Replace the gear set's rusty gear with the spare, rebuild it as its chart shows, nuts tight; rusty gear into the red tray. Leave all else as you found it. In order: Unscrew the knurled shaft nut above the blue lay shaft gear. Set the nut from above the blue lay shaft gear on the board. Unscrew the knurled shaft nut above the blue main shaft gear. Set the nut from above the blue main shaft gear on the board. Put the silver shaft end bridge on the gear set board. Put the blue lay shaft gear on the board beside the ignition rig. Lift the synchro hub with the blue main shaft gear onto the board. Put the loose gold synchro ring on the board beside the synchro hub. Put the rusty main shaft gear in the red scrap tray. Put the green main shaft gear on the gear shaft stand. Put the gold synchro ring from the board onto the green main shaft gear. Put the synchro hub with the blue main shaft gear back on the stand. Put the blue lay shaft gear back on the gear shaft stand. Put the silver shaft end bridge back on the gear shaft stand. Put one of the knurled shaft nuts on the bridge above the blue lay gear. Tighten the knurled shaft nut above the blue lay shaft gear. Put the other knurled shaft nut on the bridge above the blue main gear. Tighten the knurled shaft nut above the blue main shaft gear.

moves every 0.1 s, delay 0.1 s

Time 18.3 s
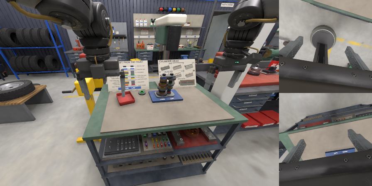C531 R588553349500600500401500484110e607487289 L472550325500600500599500516110e438472260 E491531

hold
R500498500 L500498500
R500495500e500495500 L500495500e500495500
R500489500e500489500 L500489500e500489500
R499484499e501483500 L500484499e499483500
R499479499e500480500 L500480499e500480500
R500474500e498477500 L499475499e501477499
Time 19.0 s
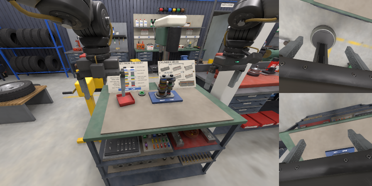C531 R588553349500600500401500484110e607487289 L472550325500600500599500516110e439472260 E491531

R500471500e496475499 L499471500e501476498
R500474500e498476499 L500474500e501477499
R500478500e500478500 L500478500e500478500
R500479500e501478500 L500479500e500478500
R500478500e500478500 L500478500e500478500
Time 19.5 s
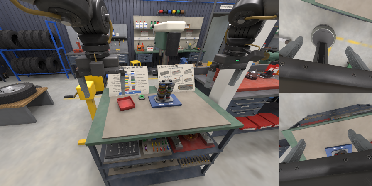C531 R588551349500600500401500484110e606486289 L472548325500600500599500516110e439472260 E491531

R500477500e499478500 L500477500e500478500
R500478500e500478500 L500478500e500478500
R500478499e500477500 L500477500e500477500
R500479499e501478500 L500479500e500478501
R500478500e501478500 L500479500e500478500
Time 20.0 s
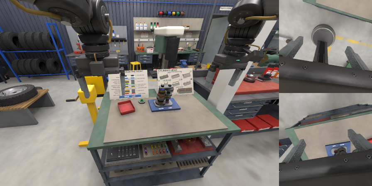C531 R588552349500600500401500484110e606486289 L472548325500600500599500516110e439472260 E491531

R500478500e500478500 L500478500e500478500
R500478500e500478500 L499477500e500478499
R500478500e500478500 L499478499e499478500
R499478500e500478500 L500479499e499478500
R499478500e500478500 L500479500e500478501
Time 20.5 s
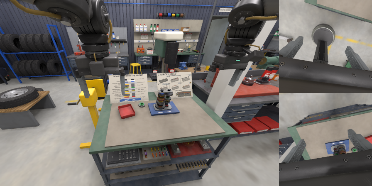C531 R588552349500600500401500484110e606486289 L472548325500600500599500516110e439472259 E491531

R500477500e500478500 L500477500e501478500
R500478500e500478500 L500477500e500478500
R500479500e501479500 L500478500e500478500
R500480499e502479500 L500481500e499479501
R500483500e504481501 L500484500e499479502
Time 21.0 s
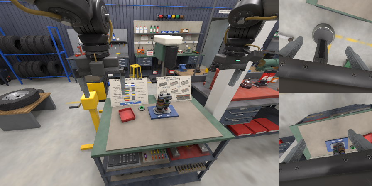C531 R588552349500600500401500484110e606486289 L472548325500600500599500516110e439472260 E491531

R500489500e504486501 L500489500e499484502
R500495500
hold
hold
hold
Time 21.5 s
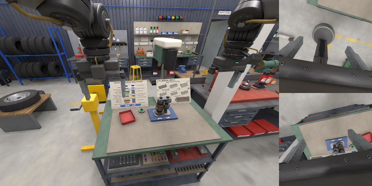C531 R588554349500600500401500484110e607487289 L472550325500600500599500516110e439472260 E491531

L499499499
hold
B502500500
B510500500
B523500500
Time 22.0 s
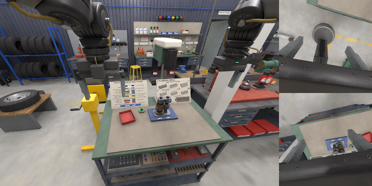C531 R588553349500600500401500484110e607487289 L472550325500600500599500516110e439472260 E491531

B537500500
B549500500
B557500500
B562500500
B563500500
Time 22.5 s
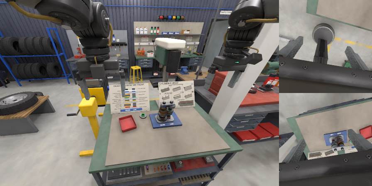C531 R588553349500600500401500484110e608487285 L472550325500600500599500516110e439472257 E491531

B561500500
B555500500
B545500501
B535500501
B521500500
